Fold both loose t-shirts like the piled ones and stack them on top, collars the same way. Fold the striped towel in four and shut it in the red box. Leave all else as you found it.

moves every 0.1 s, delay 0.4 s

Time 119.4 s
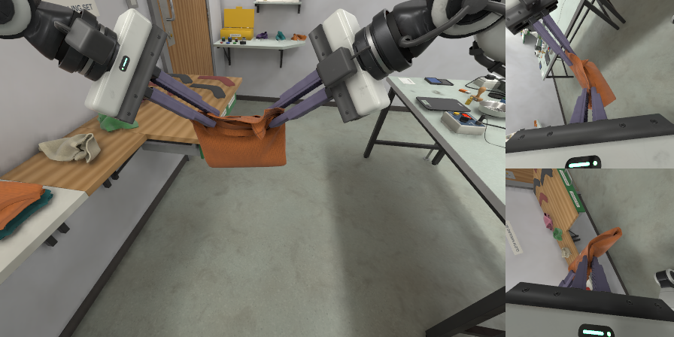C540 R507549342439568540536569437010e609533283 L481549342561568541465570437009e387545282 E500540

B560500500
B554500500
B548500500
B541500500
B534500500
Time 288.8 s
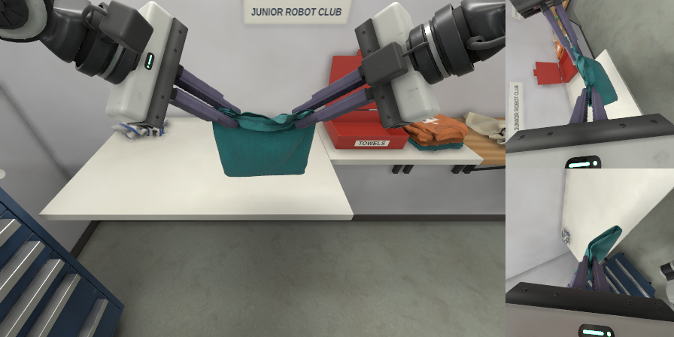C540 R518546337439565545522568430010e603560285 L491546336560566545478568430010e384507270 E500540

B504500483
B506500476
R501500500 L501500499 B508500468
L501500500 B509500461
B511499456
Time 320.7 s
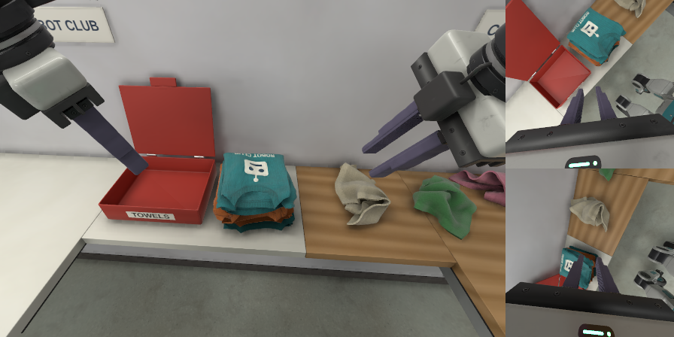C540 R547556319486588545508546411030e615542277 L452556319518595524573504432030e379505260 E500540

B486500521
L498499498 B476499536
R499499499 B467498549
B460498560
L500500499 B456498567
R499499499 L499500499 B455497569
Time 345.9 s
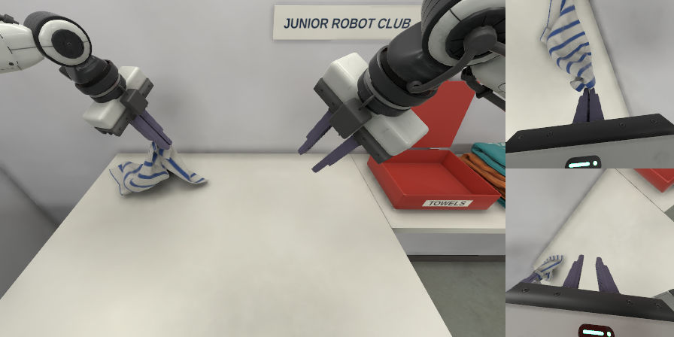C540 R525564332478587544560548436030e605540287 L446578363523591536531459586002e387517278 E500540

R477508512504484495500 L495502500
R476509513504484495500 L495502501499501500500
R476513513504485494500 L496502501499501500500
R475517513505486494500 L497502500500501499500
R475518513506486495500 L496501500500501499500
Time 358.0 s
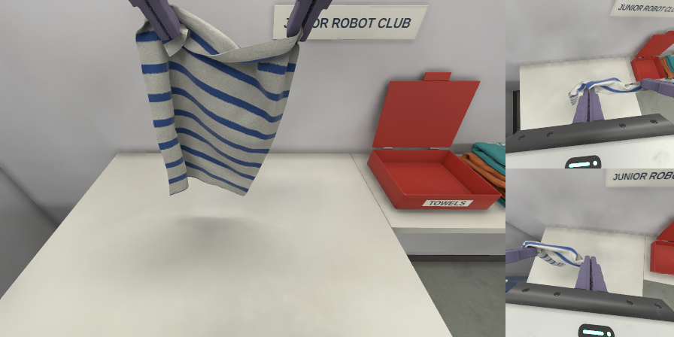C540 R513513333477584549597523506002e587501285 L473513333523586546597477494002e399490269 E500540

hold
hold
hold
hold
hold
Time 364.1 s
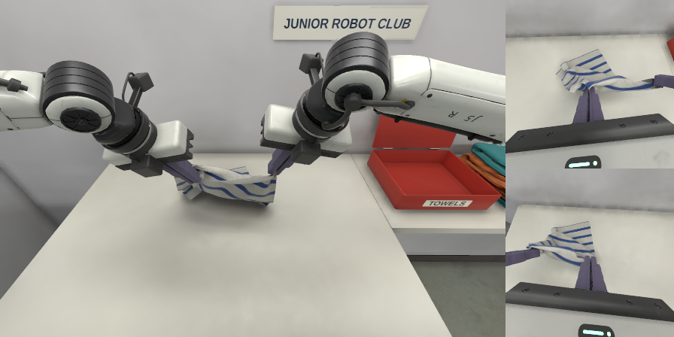C540 R511580338477587544597523505002e598533291 L467586339523587544597477495002e384519276 E500540

hold
hold
hold
hold
hold
R503506489498500500500 L503505489499500500500
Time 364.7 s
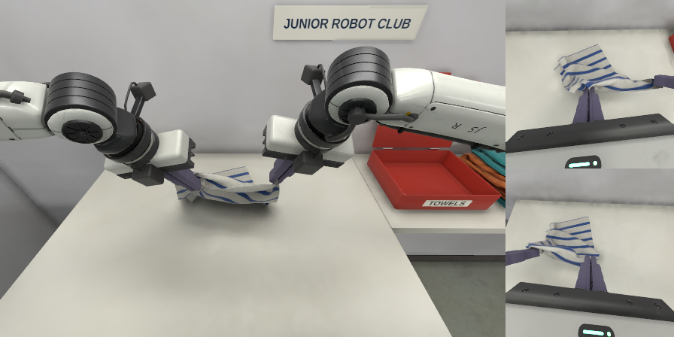C540 R511581338477587543597523505002e599534291 L467587338524587543597476495002e384519276 E500540

R506512478496500500500 L506509478497501500500
R508515474496500500500 L507510474496501500500e502498500
R508515475495499500500 L507510475495501500500
R507514475495499500500 L507511475494501500500
R506513475495499500500 L507511474494501500500
R507514475495500499500 L507510474495500500500
R507515475495500499500 L507510475496500501500
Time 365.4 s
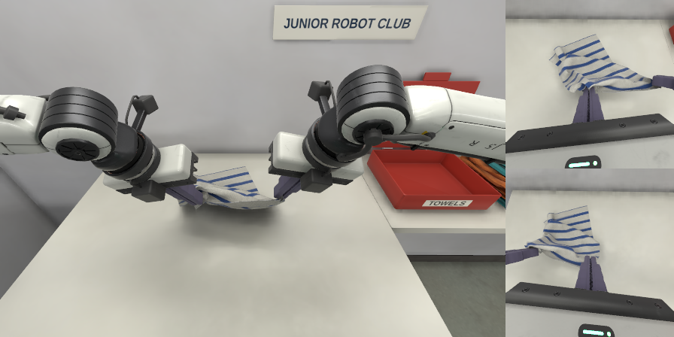C540 R513586329477589539597523504002e602535289 L470591329524589539597476495002e384519276 E500540

R506516477495499499500 L506513478496501501500
R505518480495499499500 L504516480495501501500e505501505
R505519481495500499500 L503516481495500501500
R505519481495500498500e503504498 L503516481495500502500
R505518482495500498500 L502516482495501502500
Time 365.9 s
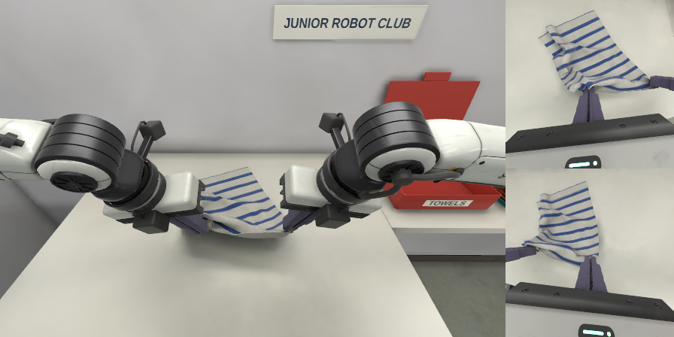C540 R517594315477592530597523503002e607539286 L473596315523592531597477496002e385520278 E500540

R504518482496500498500 L502516483496501501500
R503516485496499499500 L502514485496500501500
R502513489496499500500 L502510488497500501500
R502511491497500500500 L502509490497501500500
R502511490497500500500 L502509491497501500500
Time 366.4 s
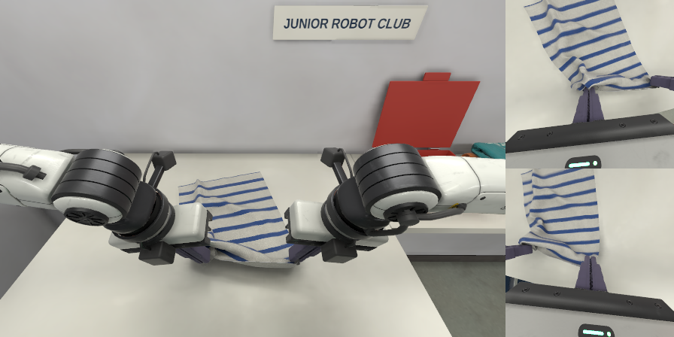C540 R520605303480596521598520502002e609543284 L475607303521595521598479497002e389522282 E500540

R502511490497500500500 L502509491497500500500
R502510492497500500500 L502509492497500500500
R501506495 L501505495
hold
L500500499
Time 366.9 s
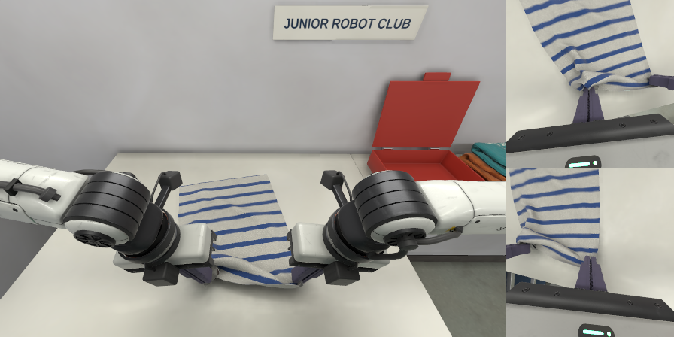C540 R521611298480597516598520501002e610546283 L476611298520597516598480498002e390524284 E500540

hold
hold
L500500500500500500538
hold
hold
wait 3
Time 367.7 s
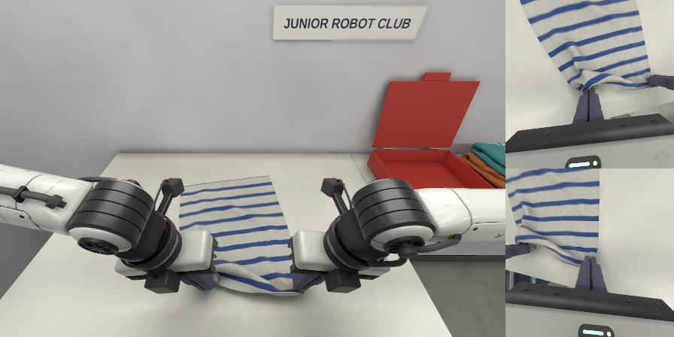C540 R521613296480597514598520501002e610548282 L477613296521597514598479498002e391526284 E500540

hold
L499500500
hold
hold
L499500500
L495498497
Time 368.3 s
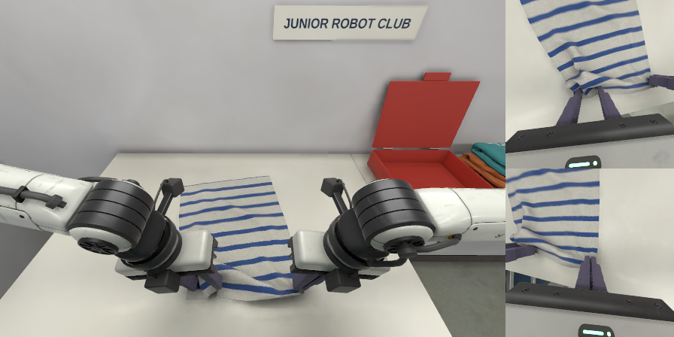C540 R521613296480597514598520501002e610548282 L476613296521597514598480498040e391526284 E500540

L491495493
L490494491
L489493492
L487486494
L485478495e483489479
L483474496e482487475
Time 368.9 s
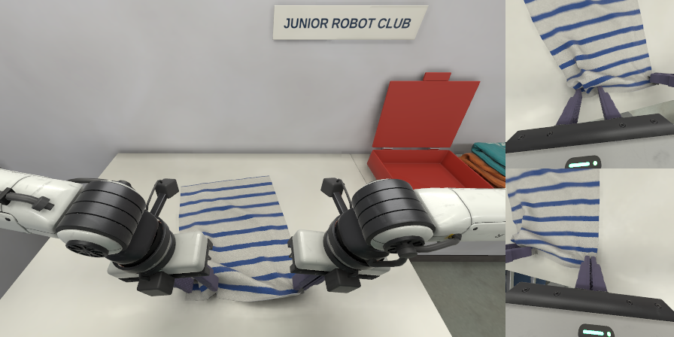C540 R521613296480597514598520501002e610548282 L474612294521597514598479498040e387525281 E500540

L483474496
L483474497
L484476497
L491486497
L498496499
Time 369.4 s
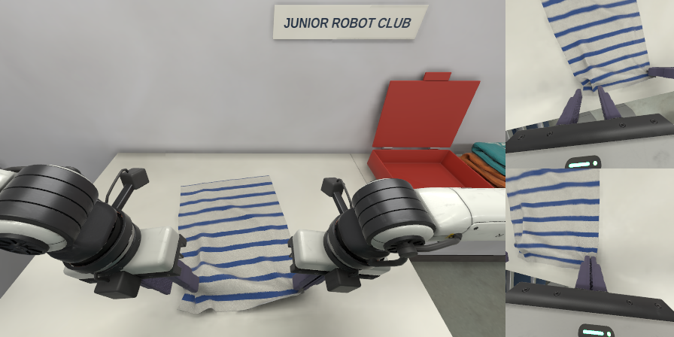C540 R521613296480597514598520501002e610548282 L465601291521597514598479498040e378521269 E500540

hold
hold
R500500500500500500527 L500501500500503501488
L501501500500507502500
R501500499 L502501500500508503500
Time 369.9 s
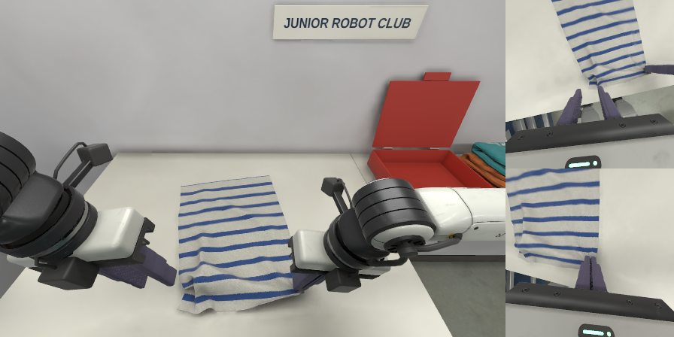C540 R521613296480597514598520501002e610548282 L460593290521597514598479498040e374520263 E500540

L501502500500508503500
L501502500501509503500
L501501500501509503500
R500500499 L502501501500508502500
R501500499 L502501500500508502500
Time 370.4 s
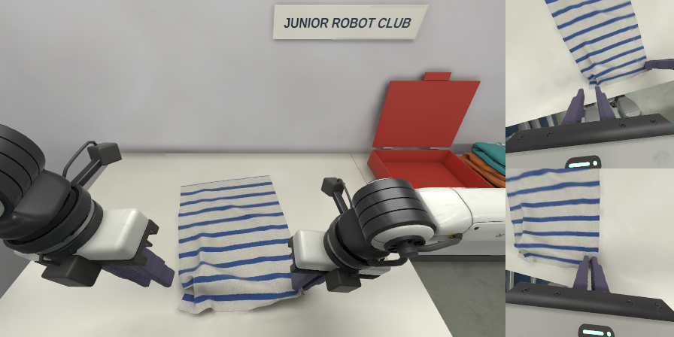C540 R522613296480597514598520501028e610548282 L461594290519598512598483489028e376519266 E500540

R502496499499504500500 L502502499500511504500
R503491498497509500500 L502503500500514505500
R503490498496511499500 L502504500500516505500e511494511
R502490498496511499500 L502504499500516505500
R503490499496511499500 L502503499500515505500
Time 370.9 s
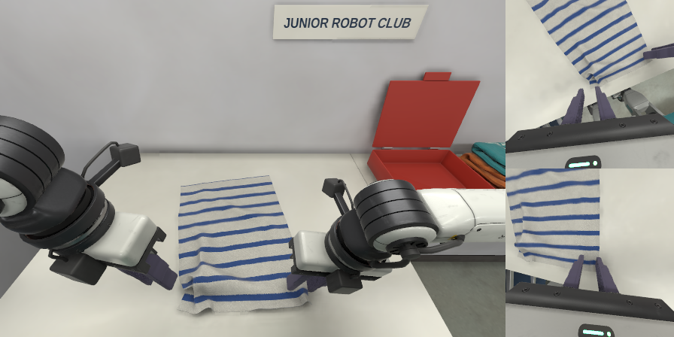C540 R522613296480597514598520500029e611547282 L462594290515598510595488472028e379518270 E500540

R503490499496511500500 L502503499499515505500
R503490498496511500500 L502503500499516505500
R503490498496511499500 L502503500499516505500
R503490498496511499500 L503503499500515505500
R503491499497511499500 L503504499500515505500
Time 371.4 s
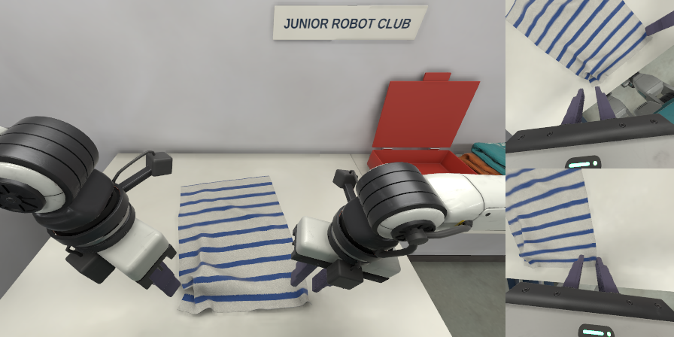C540 R523608295483598511596519481029e610545283 L463596290509599506585496448028e384516275 E500540

R502496499497513499500 L502504499499515504500
R500500500498515499500 L501504499499514502500
R499502500498515498500 L501505499499514502500e506499504
R499502500498515498500e493495506 L502505499498514502500
R500502500498516499500 L503505499498514502500
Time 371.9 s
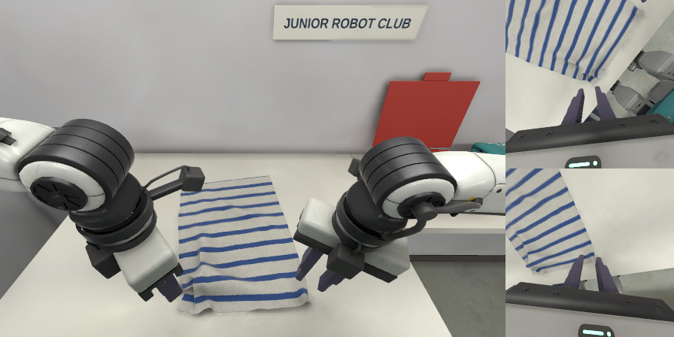C540 R525603294486599507590516459029e609542283 L464598289500600504566503425028e391516281 E500540

R499502500498516499500 L502505498499514502500
R499503500498515498500 L502505499499514503500
R499502500498515498500 L502505499498514503500
R499502500498515499500 L502505499498513502500
R500502500498515499500 L502505499499514502500
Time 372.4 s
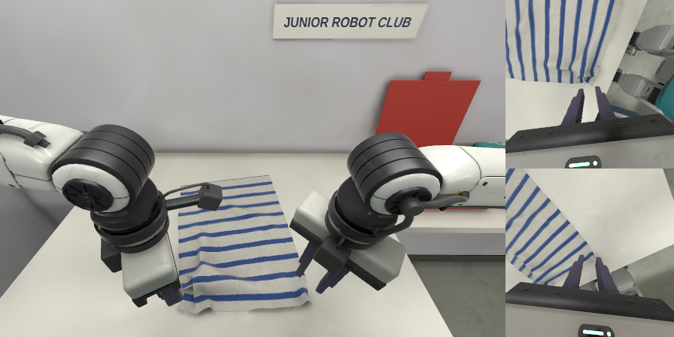C540 R525603294491599507574511434029e606540286 L465600289496600501542502409028e394516284 E500540

R500502500498516499500 L502504499499514502500
R499502500498516499500 L502504499499514502500
R499502500498515498500 L501505499499514502500e509499505
R499502500498515498500 L501505499498514503500
R499503500498515499500 L502505499498513503500
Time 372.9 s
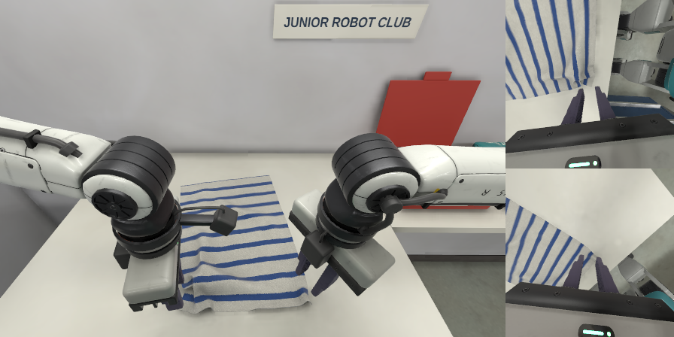C540 R524604294496600504552506415029e603541288 L466603288492600500516501401028e399517288 E500540

R500503500498514499500 L502505498499512502500
R500501500498509499500 L501503499500508501500
L500501500500503500500
hold
hold
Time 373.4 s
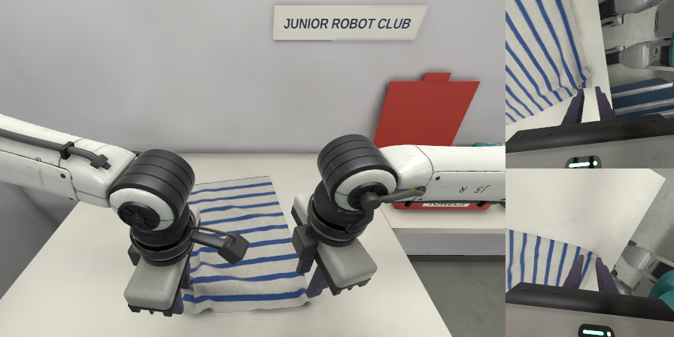C540 R524606294499600501521501402029e599542290 L467607287486599500487498401028e405519291 E500540

R499508497500501500500 L500507500500499500500
R498517494 L501514501500498500500
R497520493500501500500 L501517501500498500500
R498519493500501500500 L501516501501498500500
R499514496 L500512501
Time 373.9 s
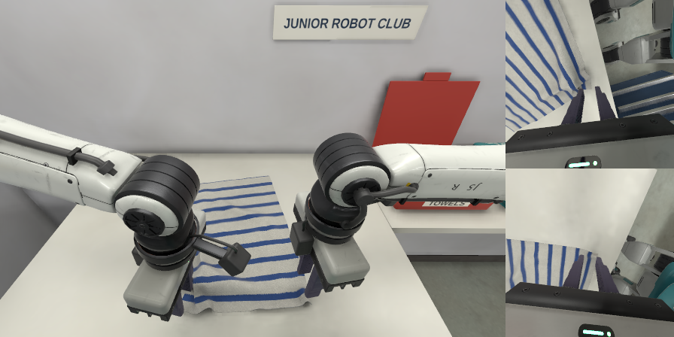C540 R524606294500600500516500401029e599542291 L467607287486599500483498402028e405519292 E500540

R500508499 L500507501500499500500
R500506500 L500506500
R500506501501501500500 L500506499
R500506500 L500505500
R500505500500500500500 L500505500
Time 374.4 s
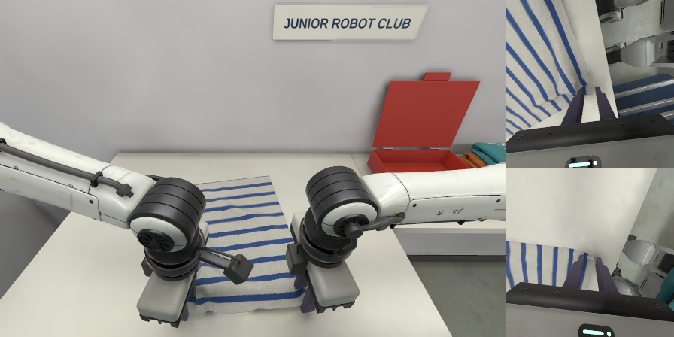C540 R523616291500600499514499401029e598547291 L468615288486599501486498401028e407524294 E500540

R500503500
hold
hold
hold
hold
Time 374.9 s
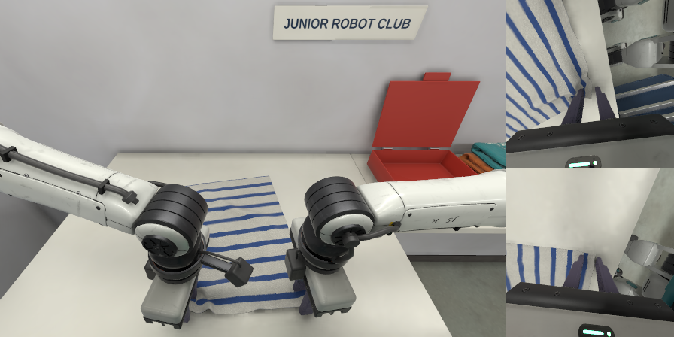C540 R523618291500600500514500401029e598549291 L468618288486599501486499401028e407525294 E500540

R500503500499500500497 L500503500499500500497
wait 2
R500503499499500500497
L500503499499500500497
R500503499499500500497
L500503499499500500497
R500503499499500500497
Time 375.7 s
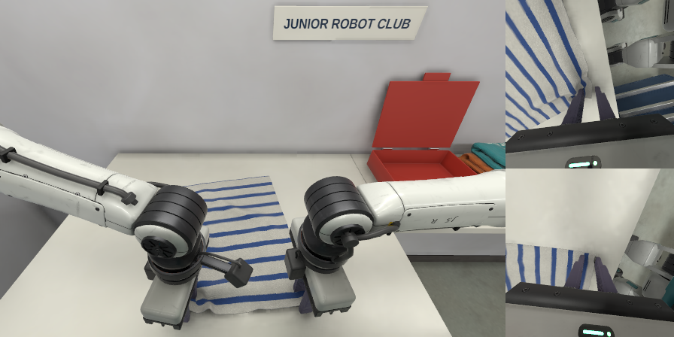C540 R523618291500600501514501401026e598548291 L468618288486599501486499401025e407525294 E500540

L499503499499500500497
R501503498499500500497
L499503498499500500497
R500503499499500500497
L500503499499500501497
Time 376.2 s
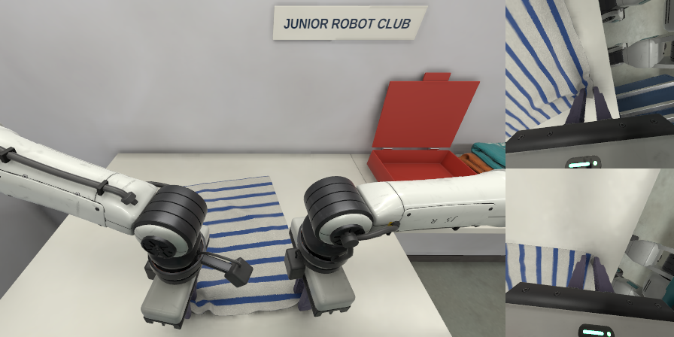C540 R523618291500600501513501401018e598548291 L468618288486599501486499401019e407525294 E500540

R500503498499500500497
L499503498499500500497
R501503499499499500497
L499503499499500500497
R501503499499500500500 L500503499
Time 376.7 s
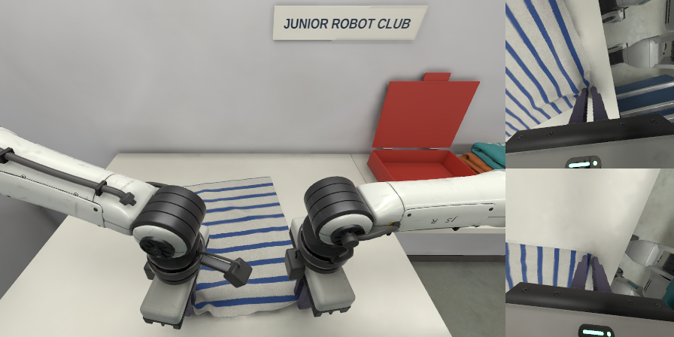C540 R523618291500600501513501401011e598548291 L468618288486599501486499401011e407525294 E500540

hold
R501503499499500500497
hold
hold
R500498501498500499500 L498499497498497500500
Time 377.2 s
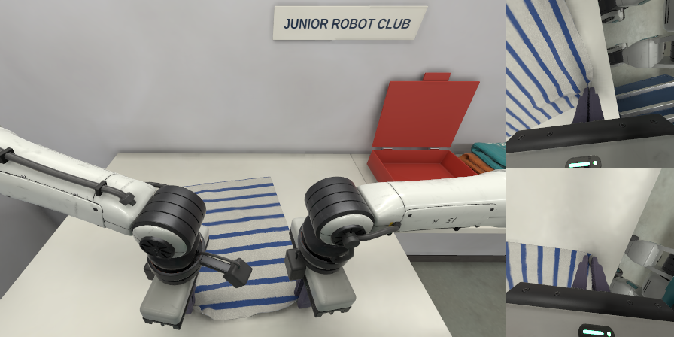C540 R523618291500600501514501401009e598549291 L468618288487599501486499401002e407525294 E500540

R500493503497500499500 L496494495496494500500
R499490504497500500495 L495490496496494500500
R500489504497500500500 L495489496497494500500e495493495
R500489504497500499500 L496490495497493500500e494492495
R499488504497500499500 L496489496497493500500
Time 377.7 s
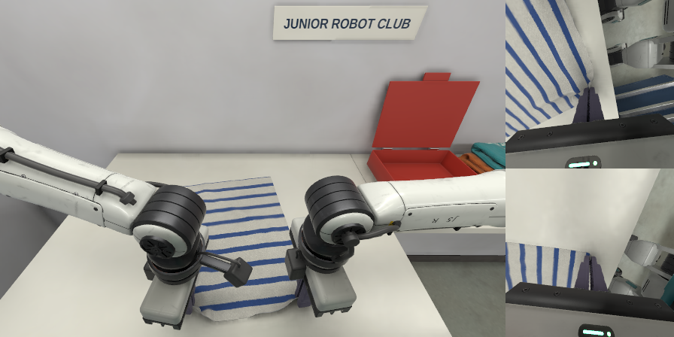C540 R523618291500600499514499401003e598548291 L467617287487599500488498401002e406525294 E500540

R499486505498500500500 L496486501498494500500
R499484506 L497484505500494499500
R499483508 L497483507501494499500
R498483508 L496483507501494500500
R499483508 L497483508501494499500
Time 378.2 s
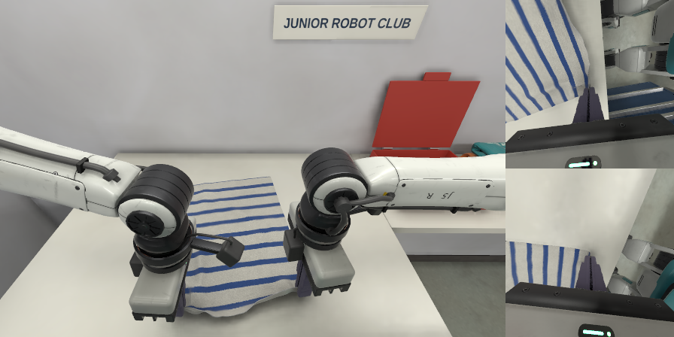C540 R522611293501600494514493401002e597545292 L465611285487599492500492400002e402522291 E500540

R499483509 L497483509501494499500
R498484512501500500500 L497484512501497499500
R497484516503500500500 L497484516503499499500
R497484518503500500500 L496484518503500498500
R498485518503500500500 L497485519503500498500
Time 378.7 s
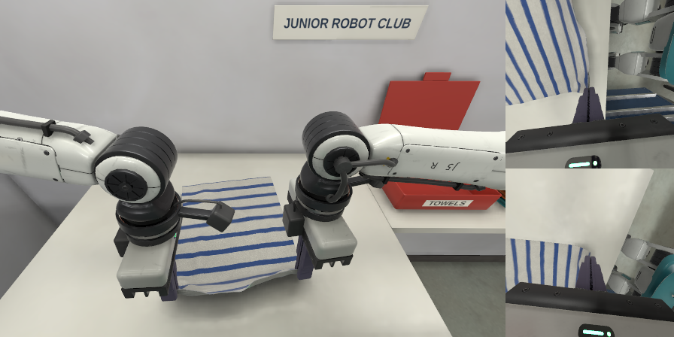C540 R522601298501600493514493401002e595540293 L463601289491599492513493401002e396518286 E500540

R497485519503500501500e496488501 L497485519504500499500e496493494
R497485520503500501500 L497485519504500499500e496493494
R497488522 L496489522502500498500e498498497
R496492526501500500500 L496492526501500498500e498501499
R496494528 L496494528501500498500e500502501
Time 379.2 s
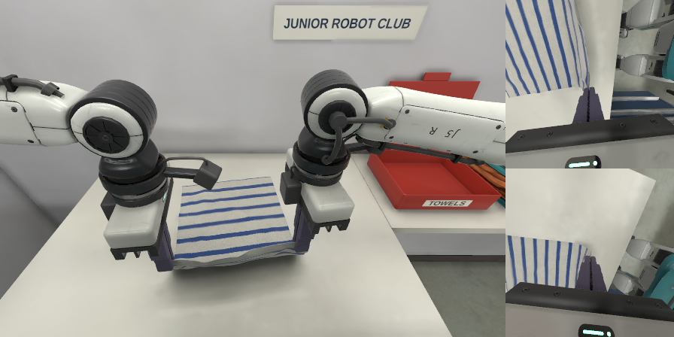C540 R521592307500600497514497401002e593534294 L461592298494600497515498401002e393515282 E500540

R496494528 L496494528501500498500e500502501
R496494528 L496494528501500498500e501502502
R496495528 L496495527501500498500e502502503
R496499527502500501500 L496499527501500498500e502503503
R496505526502500503500 L496505526502500498500
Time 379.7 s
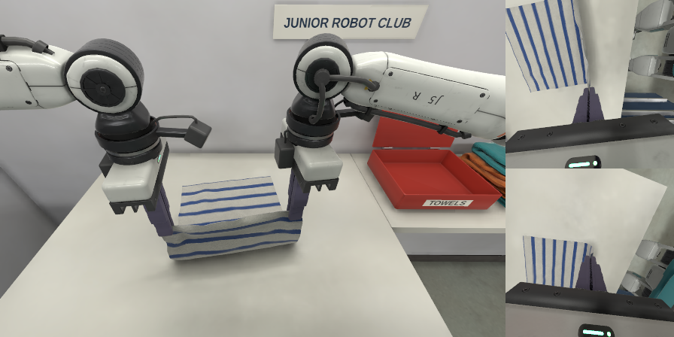C540 R519587319500600499514499401002e589532295 L460587310497600500515500401002e392515282 E500540

R496508526502500504500 L496508526503500498500
R496508526502500504500 L496507527504500498500
R496508526503500504500 L496507526503500498500
R497508525503500504500 L497508526503500498500
R497511523502500503500 L497512524503500499500
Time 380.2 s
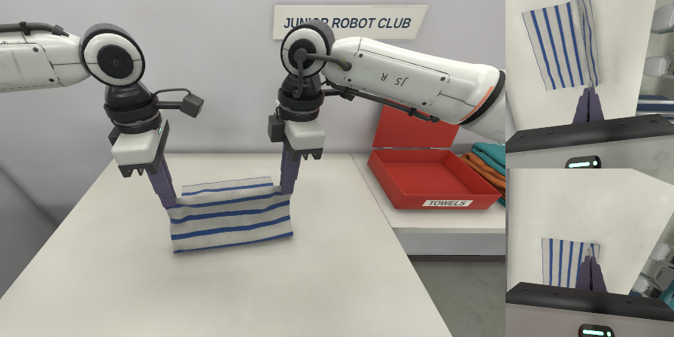C540 R517586334498600500514501401002e583531298 L457586325501600501515501401002e394517284 E500540

R496515522502500503500 L497515521503500499500
R497518521503500503500 L497517520503500499500e502506503
R497517520503500503500 L497517520504500499500
R497517520502500502500 L497517520503500499500
R497516520502500502500 L497517520503500499500
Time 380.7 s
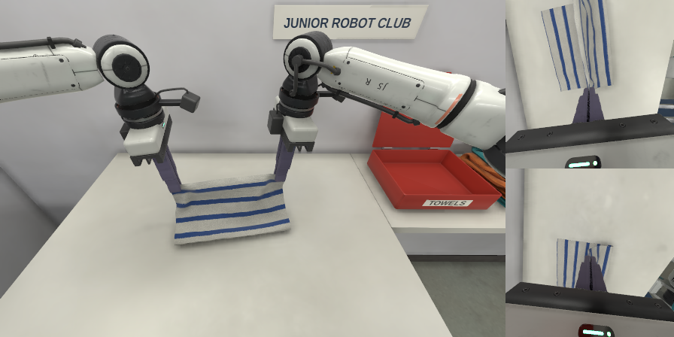C540 R515591348491600504514505401002e579535299 L455591340505600506514505401002e395521287 E500540

R497515516502500502500 L498515517
R498513513503501501500 L498513512502499500500
R498513511 L498512511502499500500
R498513511502500500500 L498513511502500500500
R499513512 L499513511502500500500
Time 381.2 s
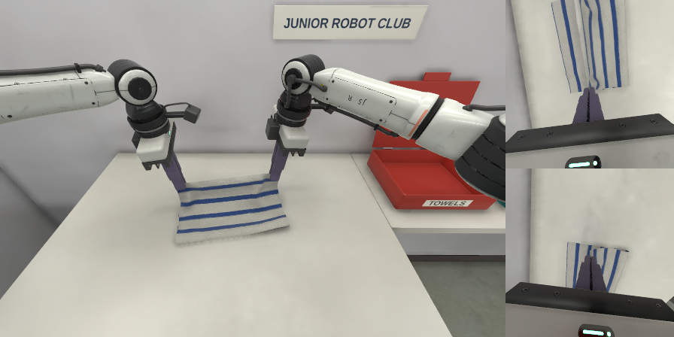C540 R513600359486599507514509401002e574540300 L454600351507599511514510402002e398526289 E500540

R499512510502500500500 L499512511502500500500
R499507506 L499507506
L499502502
hold
L500500500
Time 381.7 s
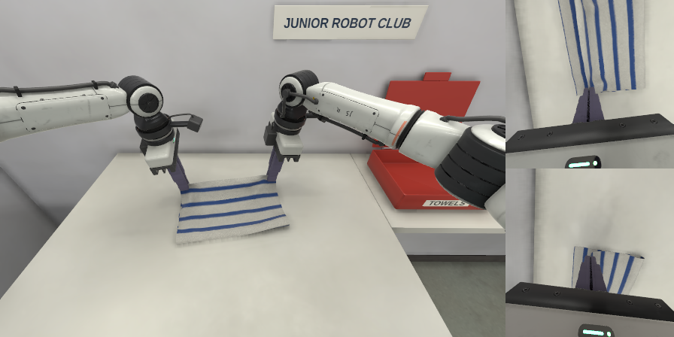C540 R512608366485598511514513402002e570543301 L453608357507599514515513402002e400530291 E500540

R500500500
R500501501 L500500501
R499503504 L499503504
R498507507501500500500 L498507508
R498508509 L498508511
R499508510502500501500 L498508511e508501504
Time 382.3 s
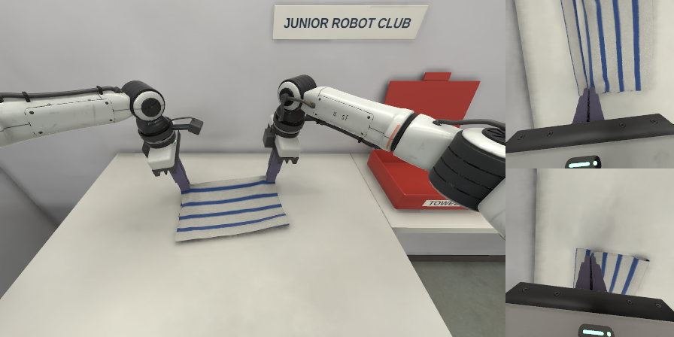C540 R512610368485598512513514402002e569544301 L452610359507599515515514402002e400531292 E500540

R499506508 L498506509e506501503
R499505507 L499505507
R499505506501500500500 L499505506
R499505505502500500500 L499505505
R500503503 L500503503
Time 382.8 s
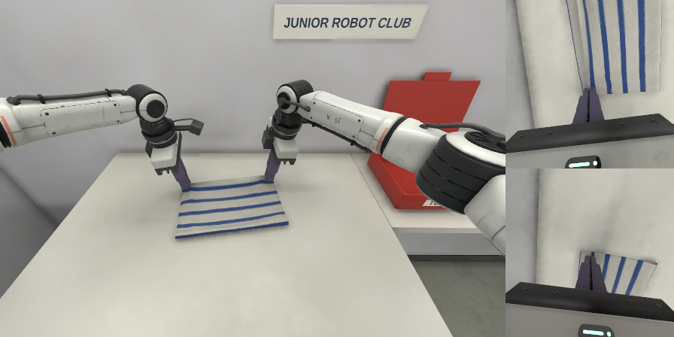C540 R511613372485598513513516402002e565546301 L451613364507599515515514402002e403533294 E500540

hold
hold
R500499501500500500522 L499499500500500500522
L499499501
R500499501
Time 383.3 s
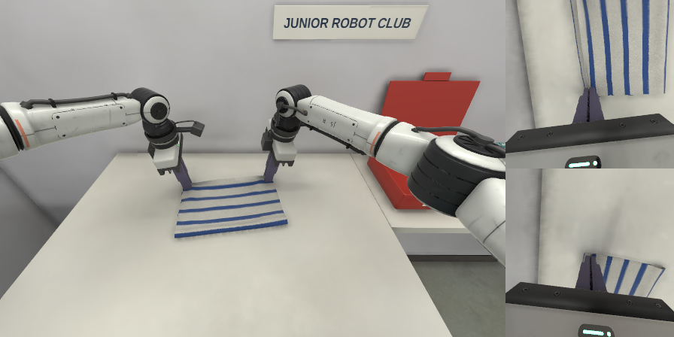C540 R511615374485598515513518402002e563547301 L451615366507599515515514402002e406535295 E500540

R500500502 L500500502
R499499503 L500499503
R499498504 L500498504
R499498505501500500500 L499498505
R499498505502500500500 L499498505
R499497507503501500500 L499497507501500500500
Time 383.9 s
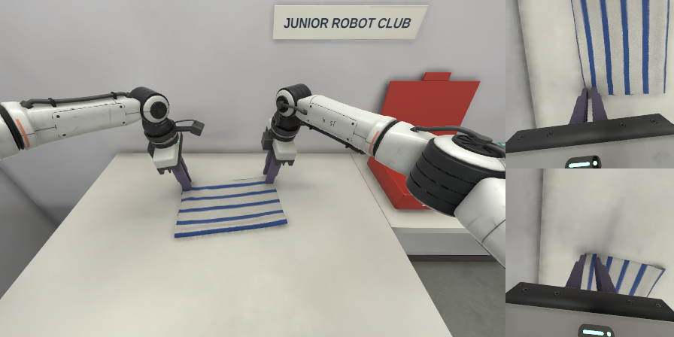C540 R511615375485598515513517402024e562547301 L451615367507599515515514402020e406535295 E500540

R499495509503501501500 L499495509502500500500
R499495509503500501500 L499494509503500500500
R499493508503500500500 L499492508503500501500
R500484503503500500500 L501484505503500501500
R500474498503500501500 L503474502504499501500
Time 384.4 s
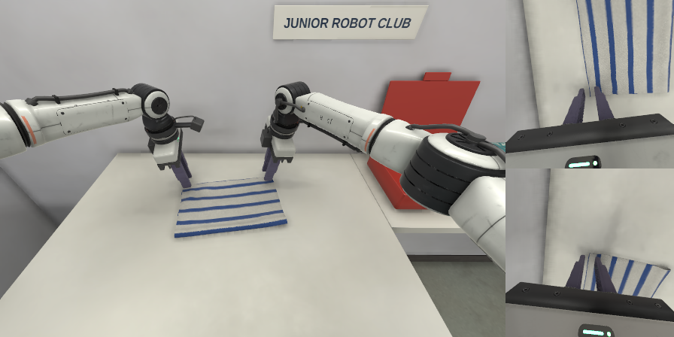C540 R510614378484597518513520403024e560546302 L450614370507599515515514402024e408535296 E500540

R501469495 L503470501505499501500e494483495
R501471495502500500500 L503472500504500500500e496482496
R501483497 L502483500502500500500e498489497
R501495499
hold
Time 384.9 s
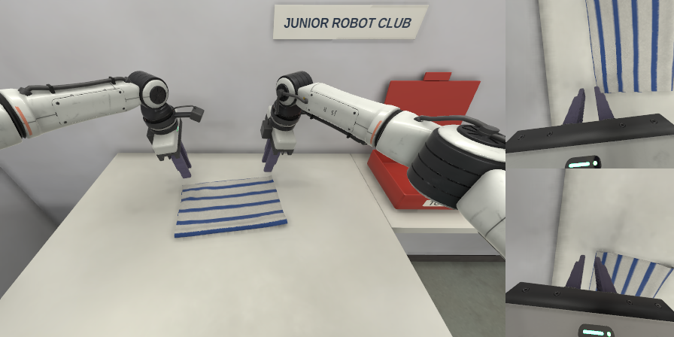C540 R510606380483596524512526404024e563543302 L451606373505598521515520403024e407532295 E500540

hold
R501500490503494498514 L504500499501506502514
R503500481507487495500 L509500498503511504500
R506501478508485494500 L512500498504512505500
R505500478507485494500 L511500499504512505500
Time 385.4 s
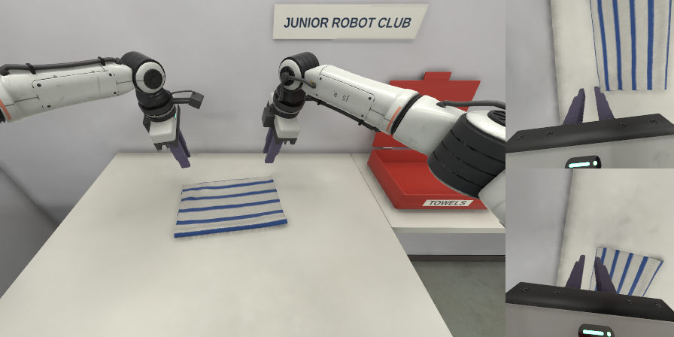C540 R510598379483595525512528405024e566539301 L452598373505597525515524404024e406527294 E500540

R504500478507485494500 L510500499503512504500
R503500478507485494500 L510500498503513504500
R504500478507485494500 L511500498503513504500
R504500477507484494500 L511500499504512505500
R504500477508484494500 L511500498504512505500
